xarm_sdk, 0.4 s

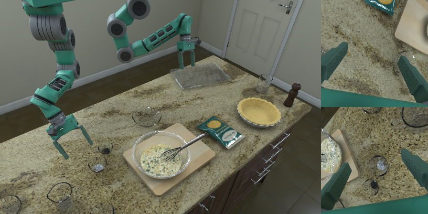R 338 -353 193, 56 15 -82, -27 -90 -34, 104. L 240 404 273, 41 -18 -89, 10 -97 24, 104. Base. Camera 1042 -550 994, -56 52 -65, 66 75 3
right.set_servo_cartesian([338.3, -353.2, 193.2, -157.3, -27.5, -27.3])
right.set_gripper_position(850)
left.set_servo_cartesian([239.8, 403.6, 273.2, 165.1, -22.5, 11.6])
left.set_gripper_position(850)
base.move(0.0, 0.0, 0.0)

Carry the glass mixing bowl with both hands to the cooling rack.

right.set_servo_cartesian([337.6, -354.8, 193.7, -157.3, -27.5, -27.3])
left.set_servo_cartesian([239.2, 402.0, 272.4, 165.1, -22.4, 11.6])
base.move(-18.9, -98.4, 7.7)
